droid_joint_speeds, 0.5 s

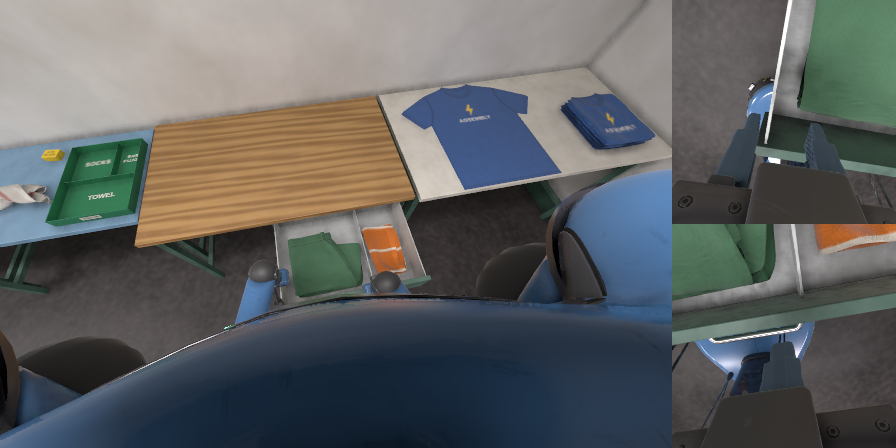R joints -18 -35 110 -1 -71 18, 209 -179 186, 7 0 -100, 0 -100 0, 0. L joints -17 -21 106 -2 -81 17, 308 153 206, 8 1 -100, 0 -100 -1, 46. Torso joints 819. Base. Camera 90 -12 1083, 42 -9 -90, -20 -98 0

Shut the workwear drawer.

[-0.07, 0.03, -0.34, -0.01, 0.33, 0.08, 1.00, 0.00, 0.00, 0.00, 0.00, 0.00, 0.00, 0.51, 0.000, 0.000, 0.000, 0.000]
